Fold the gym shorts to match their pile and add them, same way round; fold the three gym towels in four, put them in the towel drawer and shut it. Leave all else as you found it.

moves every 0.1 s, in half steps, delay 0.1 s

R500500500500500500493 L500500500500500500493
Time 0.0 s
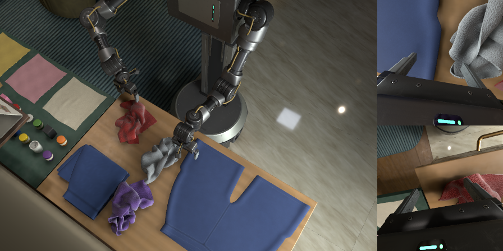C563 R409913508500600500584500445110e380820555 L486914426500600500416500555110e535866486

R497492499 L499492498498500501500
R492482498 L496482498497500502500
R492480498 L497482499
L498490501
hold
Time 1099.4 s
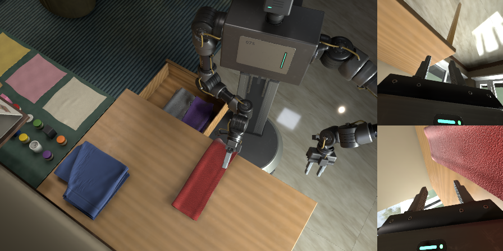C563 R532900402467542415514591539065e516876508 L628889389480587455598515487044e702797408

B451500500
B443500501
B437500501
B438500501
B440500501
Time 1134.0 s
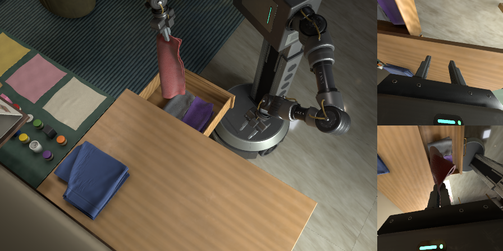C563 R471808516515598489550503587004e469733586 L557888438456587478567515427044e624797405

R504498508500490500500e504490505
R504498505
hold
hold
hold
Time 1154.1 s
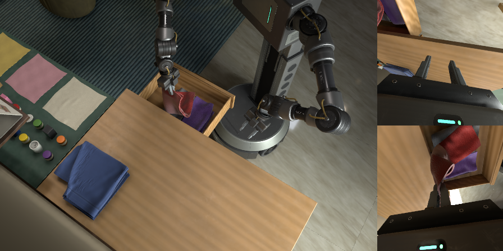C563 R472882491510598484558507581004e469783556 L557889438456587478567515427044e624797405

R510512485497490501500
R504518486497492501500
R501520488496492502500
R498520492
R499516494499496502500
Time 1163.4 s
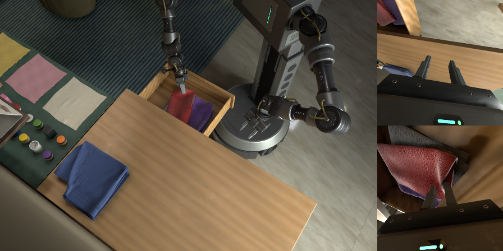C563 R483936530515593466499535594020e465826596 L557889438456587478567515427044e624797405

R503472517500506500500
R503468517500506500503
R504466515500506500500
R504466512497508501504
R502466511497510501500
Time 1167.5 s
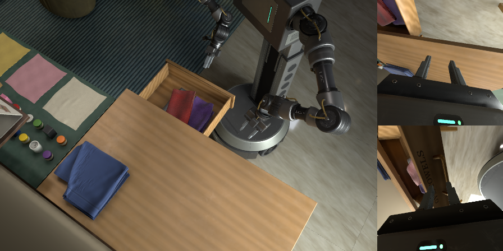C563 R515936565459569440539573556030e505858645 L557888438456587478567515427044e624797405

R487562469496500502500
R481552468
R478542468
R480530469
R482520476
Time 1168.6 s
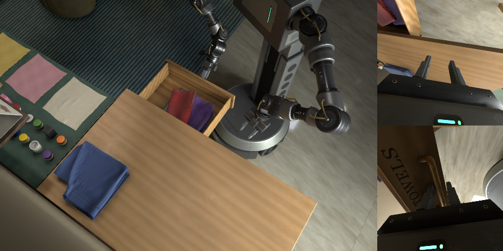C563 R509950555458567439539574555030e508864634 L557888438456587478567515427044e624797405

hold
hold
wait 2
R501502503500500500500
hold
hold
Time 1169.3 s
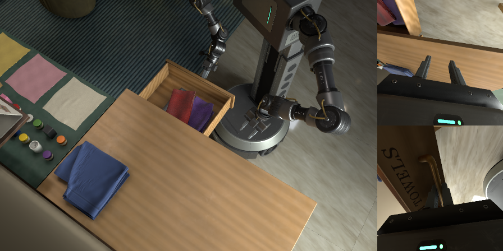C563 R509950555458567439538574555012e507864634 L557889438456587478567515427044e624797405

R496502495e495500489
R492502487
R482502476
R474502463
R468502454
R466502451
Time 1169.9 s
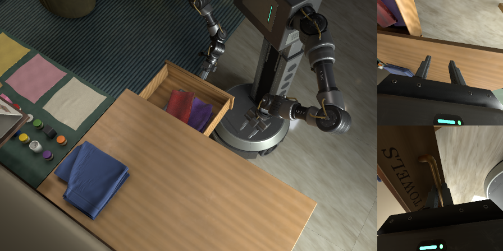C563 R505950550458567439538574555012e505863630 L557888438456587478567515427044e624797405

R466502451
R466502451
R466502451
R466502451
R465502448e486498459
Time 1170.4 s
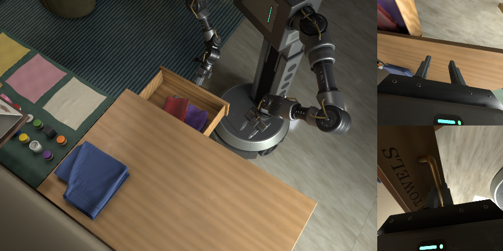C563 R499950540458567439538574556012e502863624 L557888438456587478567515427044e624797405

R467502449
R467502449
R467502452
R468502450
R467502452
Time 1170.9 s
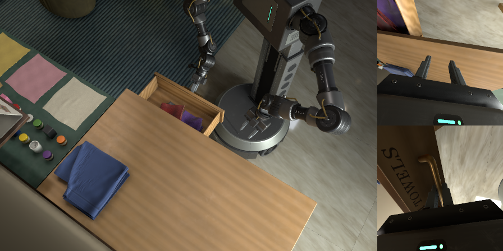C563 R491950529458567439538574556012e499862615 L557888438456587478567515427044e624797405

R467502449
R467502449
R468502450
R468502450
R468502450
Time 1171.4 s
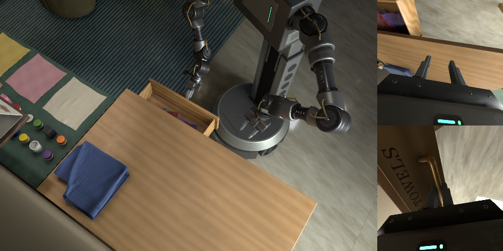C563 R484950519459567439538574556012e498862607 L557888438456587478567515427044e624797405

R468502450
R470502451
R470502451e500494450
R468502450
R468502450
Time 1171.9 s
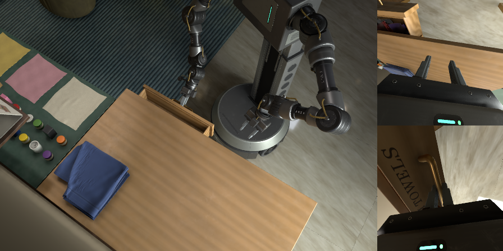C563 R476950507459567439538574555012e498861596 L557888438456587478567515427044e624797405

R470502451
R472502452
R472502455
R475502459
R480502465
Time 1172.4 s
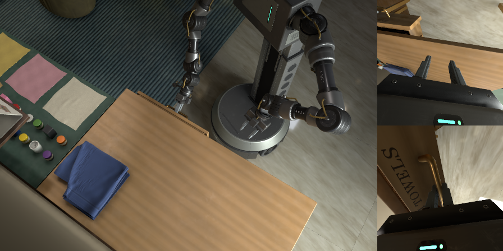C563 R469950498459567439538574555012e500859585 L557888438456587478567515427044e624797405

R486502474
R492502483
hold
hold
R497502491
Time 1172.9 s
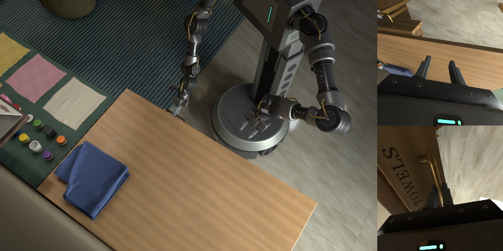C563 R467950494458567439538574555012e501859582 L557888438456587478567515427044e624797405

R495502489
R493502486
R492502483
R492502483
R492502483
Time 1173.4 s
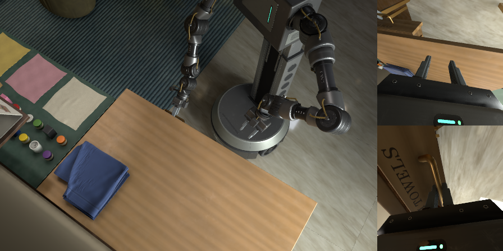C563 R466950493458567439538574555012e502859579 L557888438456587478567515427044e624797405

R492502483
R492502483
R492502483
R493502486
R494502487
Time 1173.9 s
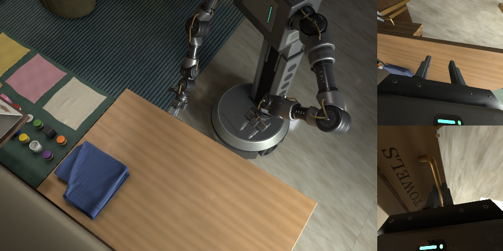C563 R465950491458567439538574555012e503858576 L557888438456587478567515427044e624797405

R493502486
hold
hold
R498500492
R501500498500502500518
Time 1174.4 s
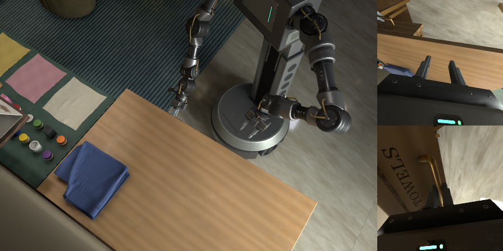C563 R465950491458567439538574556012e503858576 L557888438456587478567515427044e624797405

hold
hold
hold
hold
hold
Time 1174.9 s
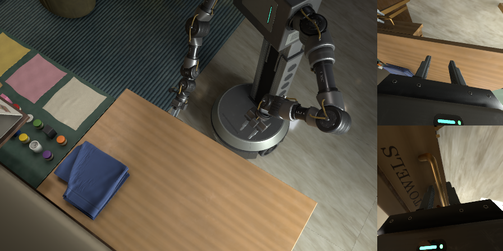C563 R465950490458567439538574555030e503858576 L557888438456587478567515427044e624797405

L497500501
R501500503
hold
R500500500 L502500501
R501500498
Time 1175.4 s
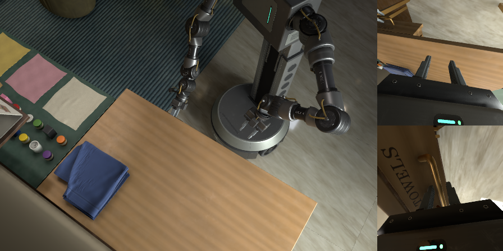C563 R465950491458567439539574555030e503858576 L557888438456587478567515427044e624797405

hold
R504494505
R510484514
R515474524
R519468532499498502504
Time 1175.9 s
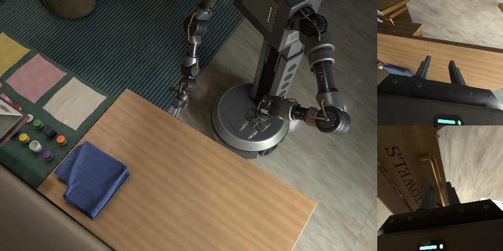C563 R467947493458567440539574555030e499858583 L557889438456587478567515427044e624797405

R523462537
R527458539498500499506
R528454541e463486562
R525454541500500500503
R524454543
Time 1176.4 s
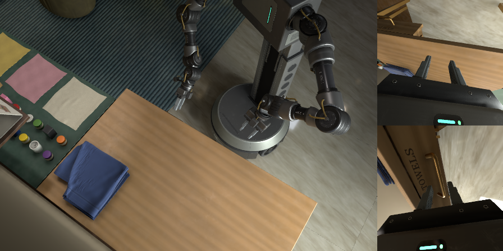C563 R474935504458567439538574555039e489855600 L557888438456587478567515427044e624797405

R523456542500500500503
R520454542
R519454544500500500504
R519454544
R516454544
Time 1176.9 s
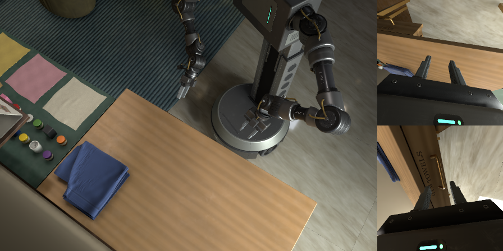C563 R479924515458567439538574556046e484852614 L557888438456587478567515427044e624797405

R512456539
R510462536498500499504
R508470527e487484527
R504478522
R502488511
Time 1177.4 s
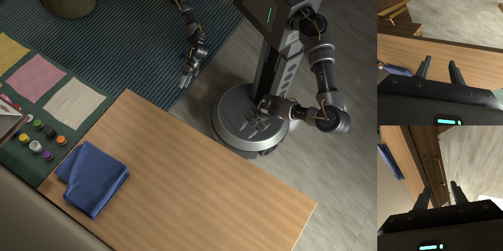C563 R482915523458567439539574555050e481847623 L557888438456587478567515427044e624797405

hold
hold
hold
hold
hold
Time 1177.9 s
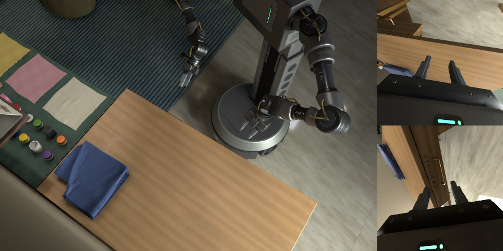C563 R482914524458567439539574555050e481847623 L557888438456587478567515427044e624797405

hold
hold
hold
hold
hold
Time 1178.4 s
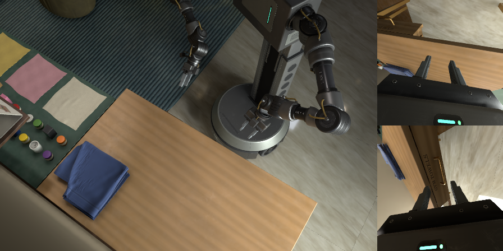C563 R482915524458567439539574555050e481847623 L557888438456587478567515427044e624797405

done
